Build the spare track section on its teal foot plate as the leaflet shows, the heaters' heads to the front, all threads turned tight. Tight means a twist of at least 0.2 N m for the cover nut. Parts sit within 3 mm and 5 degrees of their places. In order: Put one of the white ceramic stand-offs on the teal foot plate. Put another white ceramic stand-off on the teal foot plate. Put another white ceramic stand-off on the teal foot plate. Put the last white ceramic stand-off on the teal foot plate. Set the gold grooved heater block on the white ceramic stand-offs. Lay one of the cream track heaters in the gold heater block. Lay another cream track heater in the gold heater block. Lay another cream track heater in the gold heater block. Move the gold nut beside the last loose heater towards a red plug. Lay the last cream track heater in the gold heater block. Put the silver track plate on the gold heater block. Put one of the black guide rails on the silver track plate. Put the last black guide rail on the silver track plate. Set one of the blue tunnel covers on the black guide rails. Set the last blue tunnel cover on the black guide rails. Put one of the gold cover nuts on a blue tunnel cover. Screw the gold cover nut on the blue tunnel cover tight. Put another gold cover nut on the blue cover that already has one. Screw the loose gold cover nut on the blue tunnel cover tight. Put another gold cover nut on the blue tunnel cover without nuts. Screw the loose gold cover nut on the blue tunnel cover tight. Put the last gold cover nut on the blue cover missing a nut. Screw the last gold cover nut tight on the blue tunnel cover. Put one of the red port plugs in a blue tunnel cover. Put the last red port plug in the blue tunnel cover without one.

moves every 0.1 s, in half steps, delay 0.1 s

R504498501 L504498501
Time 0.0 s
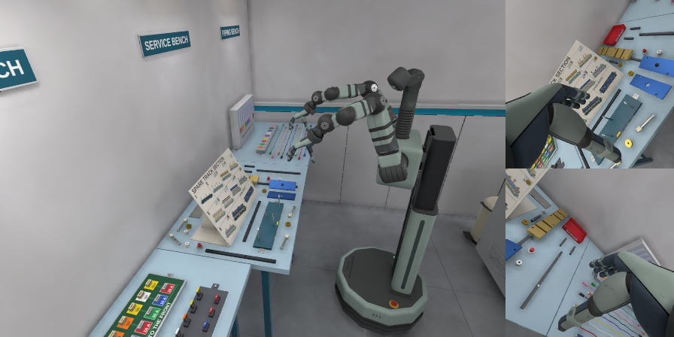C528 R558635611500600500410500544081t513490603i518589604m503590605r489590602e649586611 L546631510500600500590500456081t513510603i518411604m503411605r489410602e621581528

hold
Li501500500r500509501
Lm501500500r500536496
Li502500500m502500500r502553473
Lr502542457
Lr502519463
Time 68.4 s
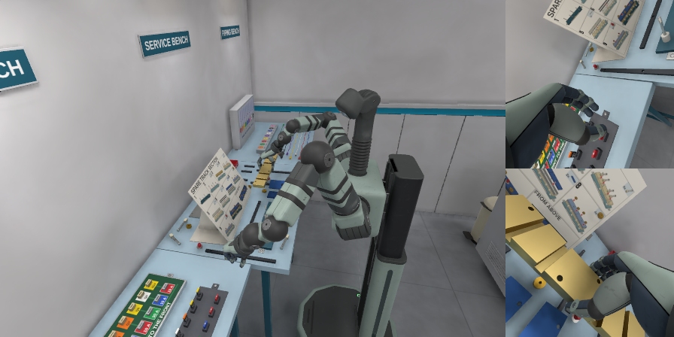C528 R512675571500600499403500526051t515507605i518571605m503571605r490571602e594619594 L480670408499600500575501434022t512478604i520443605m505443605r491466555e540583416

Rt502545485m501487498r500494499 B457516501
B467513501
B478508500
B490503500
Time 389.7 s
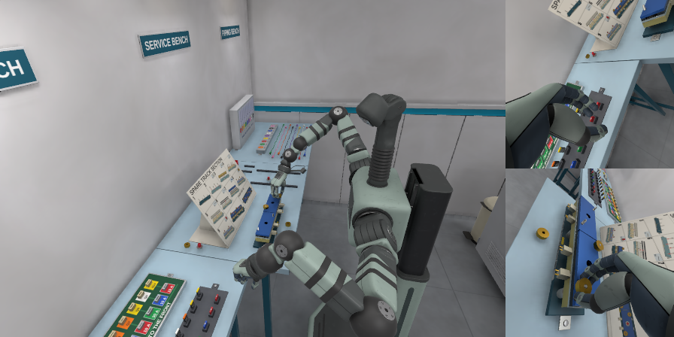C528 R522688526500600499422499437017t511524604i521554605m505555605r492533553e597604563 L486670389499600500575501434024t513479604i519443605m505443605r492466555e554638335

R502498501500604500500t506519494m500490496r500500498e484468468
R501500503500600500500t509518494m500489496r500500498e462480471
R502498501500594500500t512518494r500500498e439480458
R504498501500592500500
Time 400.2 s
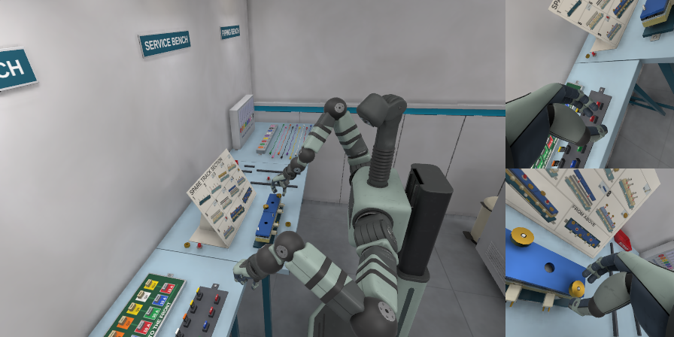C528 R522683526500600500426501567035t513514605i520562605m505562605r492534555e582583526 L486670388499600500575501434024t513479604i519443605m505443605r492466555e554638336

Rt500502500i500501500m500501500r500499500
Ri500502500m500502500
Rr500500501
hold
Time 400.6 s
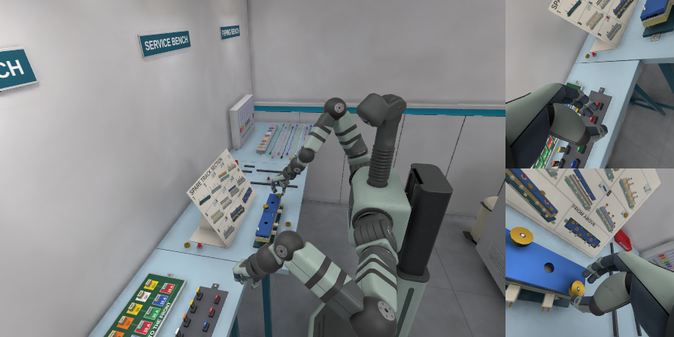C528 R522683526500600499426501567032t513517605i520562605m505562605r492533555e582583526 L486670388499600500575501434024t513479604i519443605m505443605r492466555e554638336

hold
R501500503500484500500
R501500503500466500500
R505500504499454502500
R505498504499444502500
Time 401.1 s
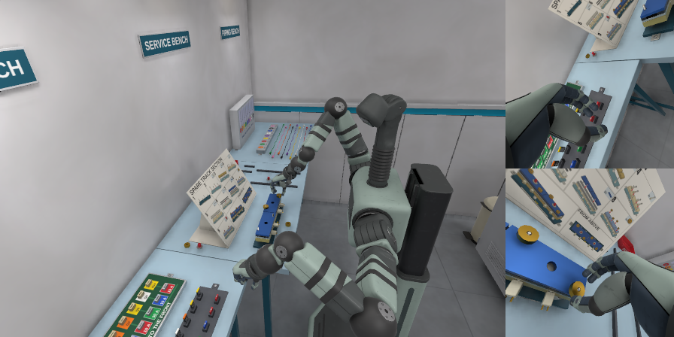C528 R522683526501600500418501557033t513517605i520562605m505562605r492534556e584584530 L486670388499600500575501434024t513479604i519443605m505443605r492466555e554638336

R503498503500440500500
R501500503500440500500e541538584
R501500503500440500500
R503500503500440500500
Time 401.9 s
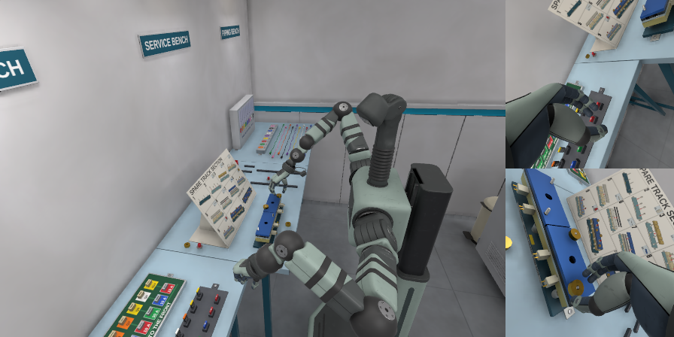C528 R522683527500600500405500468033t513517605i520562605m505562605r492534556e601599560 L486670388499600500575501434024t513479604i519443605m505443605r492466555e554638335

R502500501500478500500
hold
hold
R503506499500500500500i500499500m500499500
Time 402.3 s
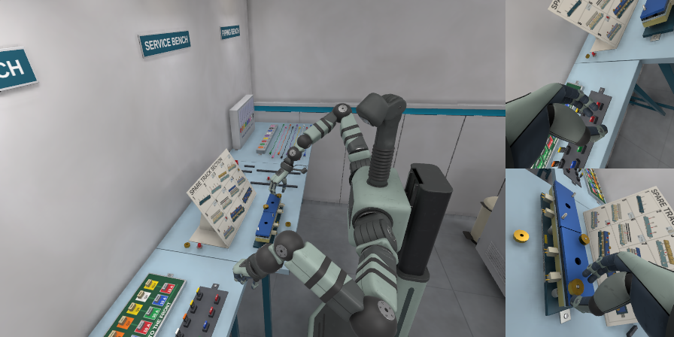C528 R522683527500600500411500455033t513517605i520562605m505562605r492534556e601600561 L486670388499600500575501434024t513479604i519443605m505443605r492466555e554638335

R503514499t500501500
R503518499
R503518499
R503510499
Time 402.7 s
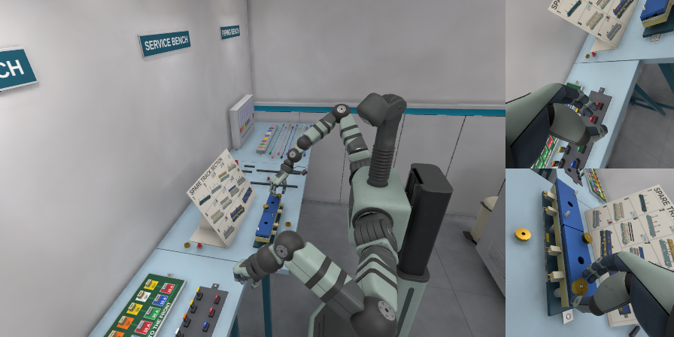C528 R522687526500600500411500455031t513518605i520561605m505561605r492534556e599601562 L486670388499600500575501434024t513479604i519443605m505443605r492466555e554638335

hold
hold
Rt500502500i500499500m500499500
Rt500505500i500496500m500496500
Rt500505500m500496500
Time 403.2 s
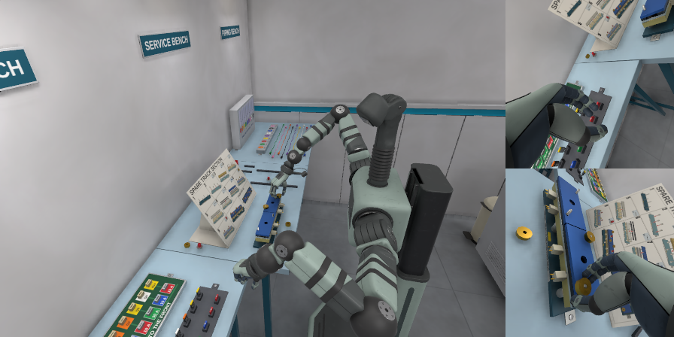C528 R522687526500600500411500455028t513520605i520560605m505560605r492534556e598601562 L486670388499600500575501434024t513479604i519443605m505443605r492466555e554638335

Rt500505500i500496500m500496500
Rt500505500i500496500m500496500
Rt499500500i500496500m500496500
Rt500507498i500497499m500498499
Rt502524491i499490497m500491496r500500498
Rt505537481i498483493m499484492
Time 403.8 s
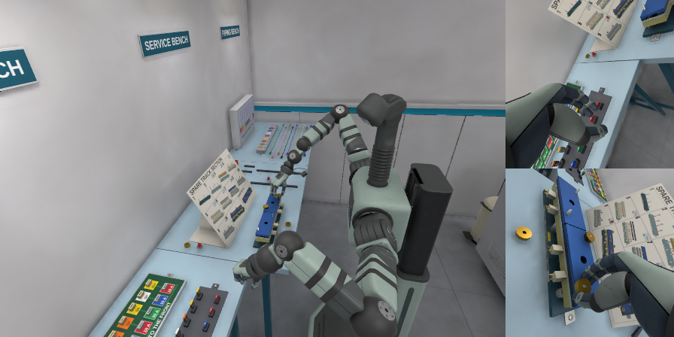C528 R522687526500600500411500455019t513524605i520556605m505556605r492534556e598601562 L486670388499600500575501434024t513479604i519443605m505443605r492466555e554638335

Rt505539478i497480492m499482491r500500497
R500498500499502502500m500482491
R500498500499516502500i497480492r500500498
R500498500500534500500r500500498
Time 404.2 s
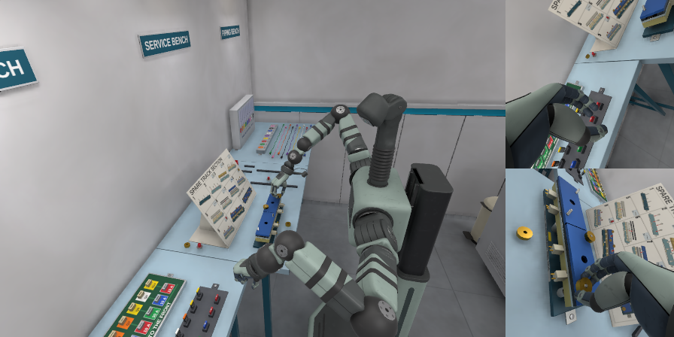C528 R522688526500600499409500459016t512526604i521555605m506555604r492534552e599601562 L486670389499600500575501434024t513479604i519443605m505443605r492466555e554638336

R501498498500550500500t507538478r500500498e486480480
R501498496500560500500
R500498496500564500500m497481491r500500498
R500498496500566500500
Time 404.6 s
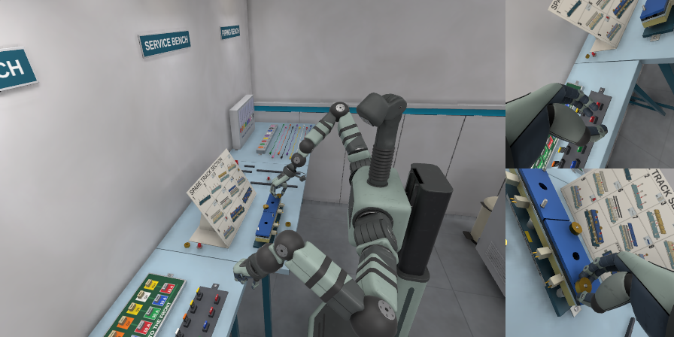C528 R522688526501600499400501500014t506527603i523552604m508555604r492534550e593594554 L487669389499600500575501434024t513479604i519443605m505443605r492466555e554638336

R499498497499568502500t515538478i494484493r500501498
R498498499499566502500t519537478m497480490
R498498499500556500500
R500498500500544500500t525537478m496479490r500501499
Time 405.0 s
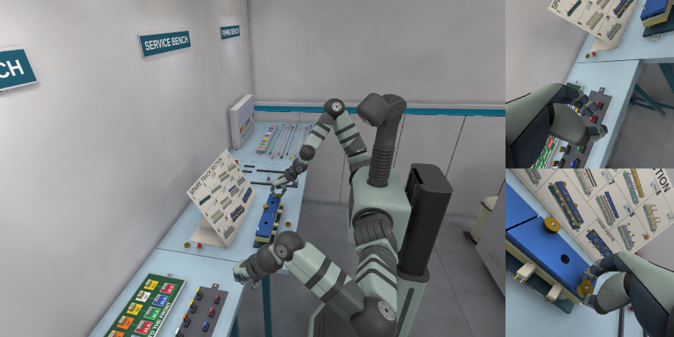C528 R522688525500600499409500541011t499529602i519550604m508555604r492535548e585588540 L486670388499600500575501434024t513479604i519443605m505443605r492466555e554638335

R501496503500526500500t527537477m496479489
hold
hold
R502496501
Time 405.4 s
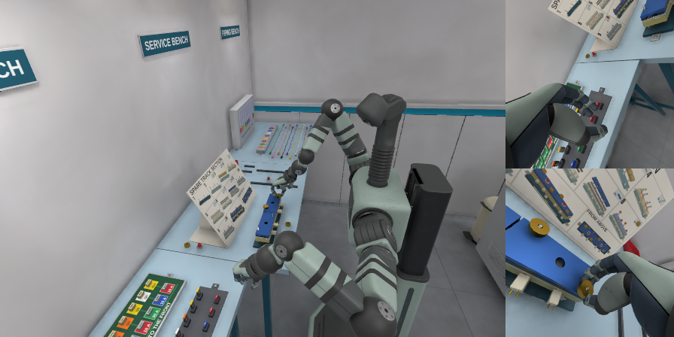C528 R522688526500600499416500554010t498529601i519551604m502553604r492536547e580586531 L486670388499600500575501434024t513479604i519443605m505443605r492466555e554638335

Rt527537477i498485493m502483491
Rt516521493i499492497m502491496
Rt499500500i499500500m501500500
Rt500499500i499500500m501501500
Ri499501500
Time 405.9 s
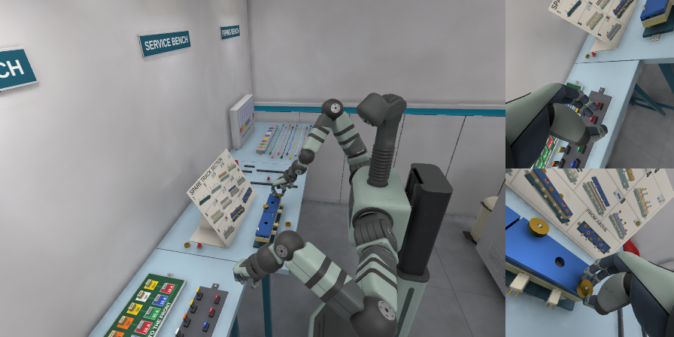C528 R521688526500600500416500555013t496527601i520551604m502555604r492536547e580586531 L486670388499600500575501434024t513479604i519443605m505443605r492466555e554638335

Rt502500500i499501500m500501500
Rt502500500i500502500
Rt503496500i500506500m499505500
Rt511489502i500511501m501510500r500499504
Rt514489503i500511501m502508501
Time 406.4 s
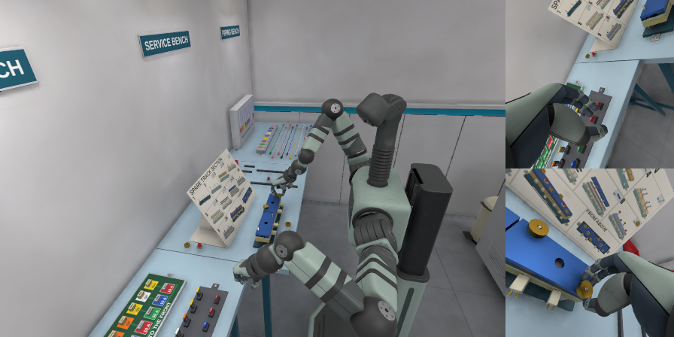C528 R521687526500600500416500555021t498524601i519556604m501558604r492536547e580586531 L486670388499600500575501434024t513479604i519443605m505443605r492466555e554638335

Rt514493503i500505501m503504501r500499505
R504494501t507499501i501500500m502499500r500499504
R504482501i500498500r500499504
R504472501t500502500i500498500m501498500
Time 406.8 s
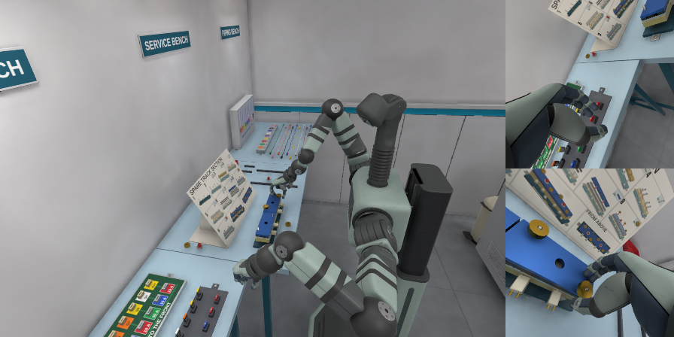C528 R521686525500600500416500555035t512515604i520563605m504564605r492534554e582585531 L486670388499600500575501434024t513479604i519443605m505443605r492466555e554638335

R504468501
R503476503
R501488503
hold
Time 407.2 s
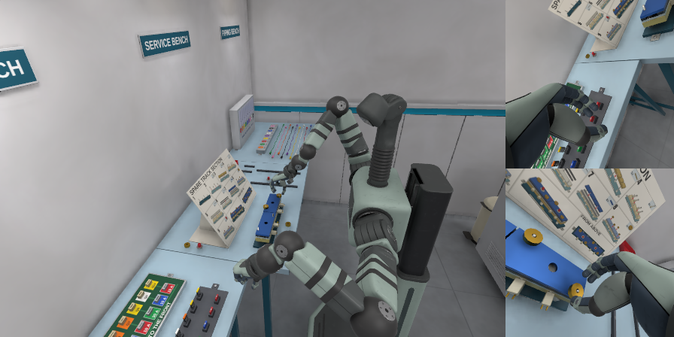C528 R522681525500600500416500555032t512517604i520562605m505562605r492534555e585583531 L487670388499600500575501434024t513479604i519443605m505443605r492466555e554638335

R502500501
hold
R504488501t500498500i500502500m500502500
R504468501500498500500
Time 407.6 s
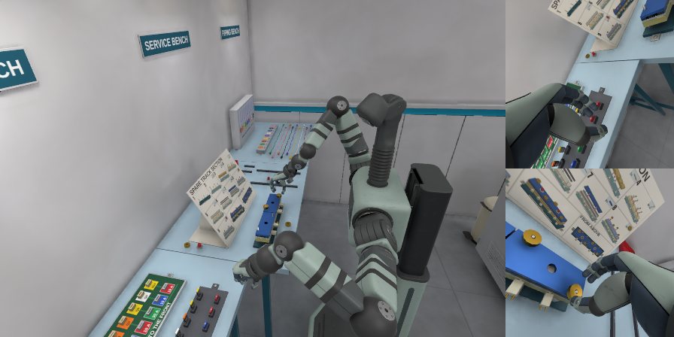C528 R521681525500600500416500555032t512517604i520562605m505562605r492534555e586583531 L486670388499600500575501434024t513479604i519443605m505443605r492466555e554638336

R505464493500482500500m500501500
R507482481500460500500
R510504474500444500500
R509516471500438500500e517532568
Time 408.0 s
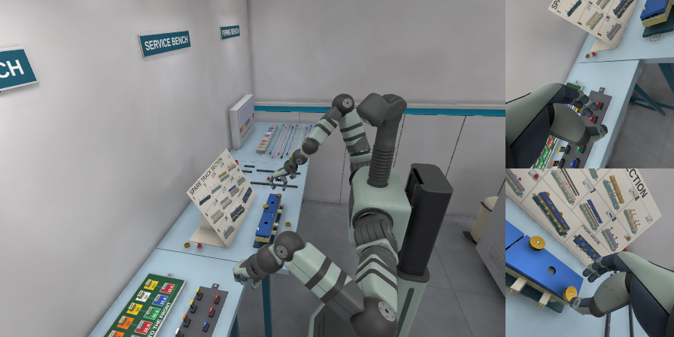C528 R522676523500600500409500542036t512515604i520563605m505564605r492534555e592582534 L487670388499600500575501434024t513479604i519443605m505443605r492466555e554638335

R509520471498438499500e510538570
R509522471498438499500e507540562
R509522469500438500500
R509522469500438500500
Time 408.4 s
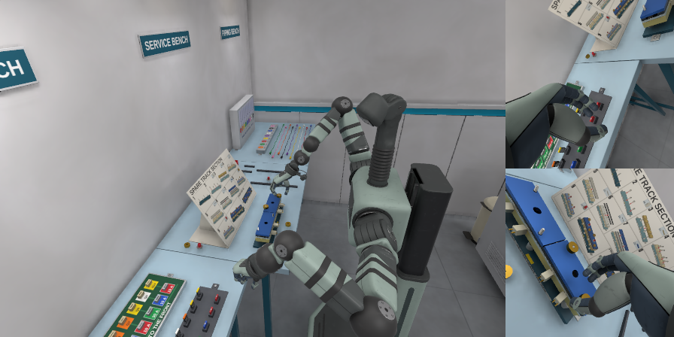C528 R524680516501600499400501490036t512515604i520564605m505564605r492534555e595591551 L486670389499600500575501434024t513479604i519443605m505443605r492466555e554638336

R509522469499438502500
R509522471499438502500
R511522472500438500500
R511522470500438500500
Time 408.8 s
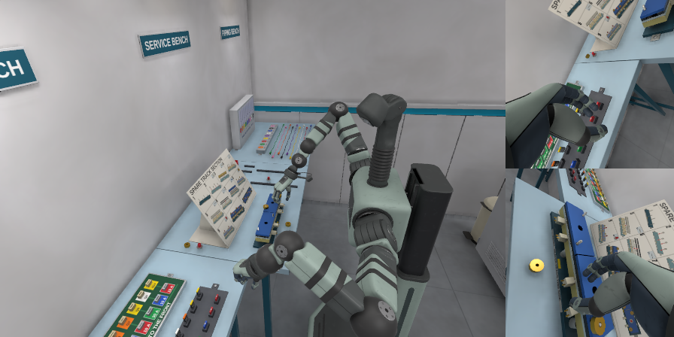C528 R525685509500600499413500451036t512515604i520564605m505564605r492534555e594597557 L486670388499600500575501434024t513479604i519443605m505443605r492466555e554638336

R509522469500436500500
R507522469500438500500
R507522469500438500500
R509520469500438500500
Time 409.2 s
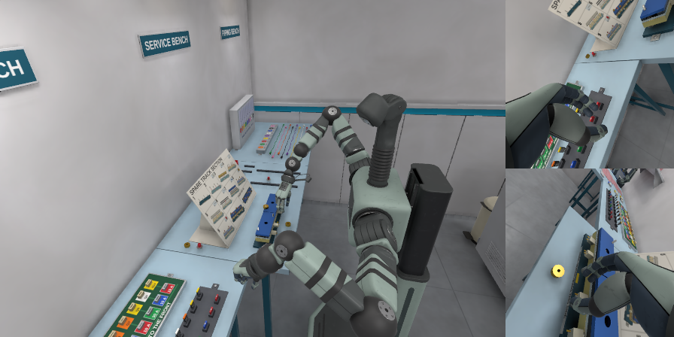C528 R527690503500600500445500417036t512515604i520564605m505564605r492534555e586601557 L486670388499600500575501434024t513479604i519443605m505443605r492466555e554638336

R509520469499438502500
R509524469497438501500
R508528473498448499500
R507534481500464500500e455520479
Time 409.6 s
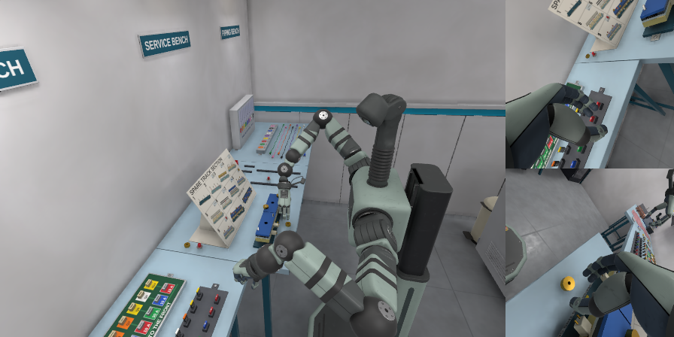C528 R528696495500600499495499400036t512515604i520564605m505564605r492534555e572604550 L486670388499600500575501434024t513479604i519443605m505443605r492466555e554638335

R505528491500480500500e470520489
R504512500500492500500
hold
hold
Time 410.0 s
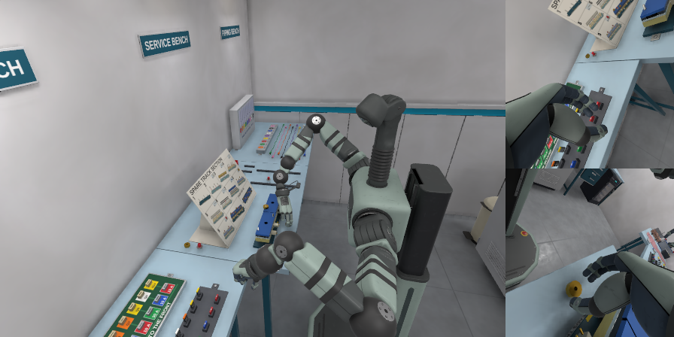C528 R529700493501600499508499400036t512515604i520564605m505564605r492534555e568607549 L486670388499600500575501434024t513479604i519443605m505443605r492466555e554638336

R502500501
R502506501
R503514503
R504520506
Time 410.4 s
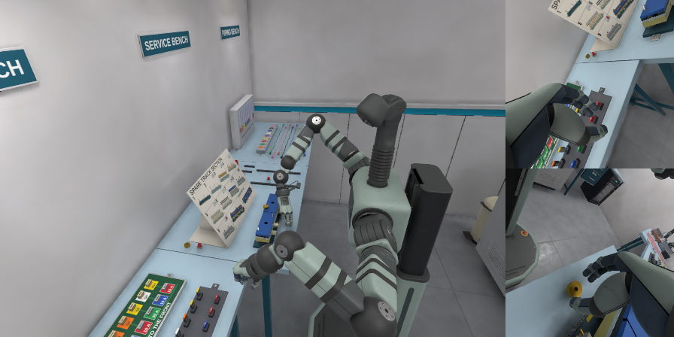C528 R529701493500600499508499400036t512515604i520564605m505564605r492534555e568607549 L486670388499600500575501434024t513479604i519443605m505443605r492466555e554638336

R505522504
R503516503
R502506501
R502500501499502502500
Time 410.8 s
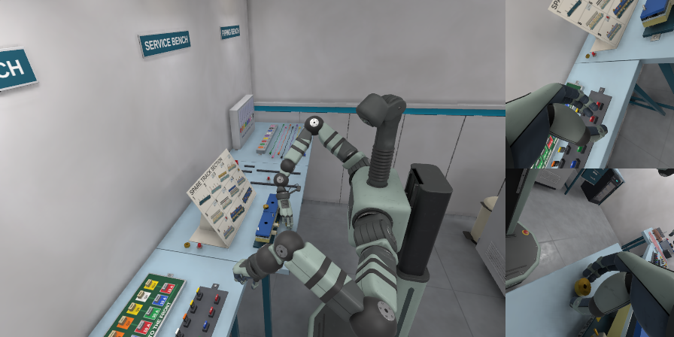C528 R529705494501600499508499400036t512515604i520564605m505564605r492534555e566609549 L486670388499600500575501434024t513479604i519443605m505443605r492466555e554638336

hold
R504500501500500500500
hold
Rt500502500i500499500m500498500
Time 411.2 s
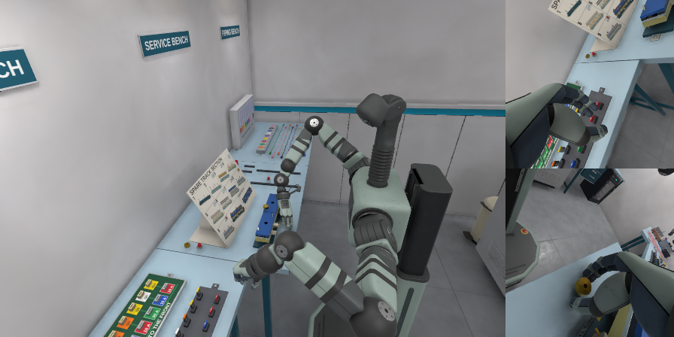C528 R529705494500600499507499400036t512515604i520564605m505564605r492534555e566609549 L486670388499600500575501434024t513479604i519443605m505443605r492466555e554638336

Rt500505500i500496500m500495500
hold
Rt500505500i500496500m500495500
Rt500504500i500496500m500495500
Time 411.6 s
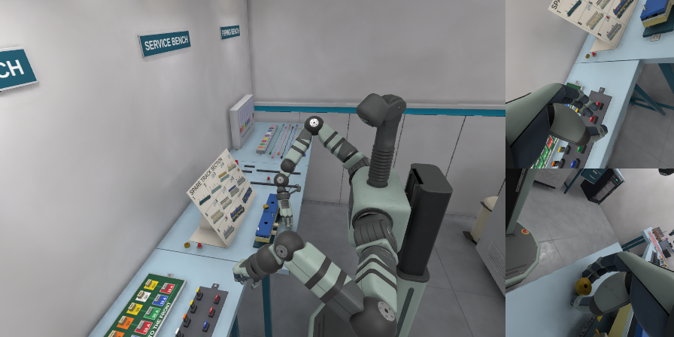C528 R529705494500600500507500400029t512518604i520560605m505560605r492534555e566609549 L486670388499600500575501434024t513479604i519443605m505443605r492466555e554638336

Rt500504500i500496500m500495500
Rt500505500i500496500m500495500
Rt500505500i500496500m500499500
Rt500500499i500496500
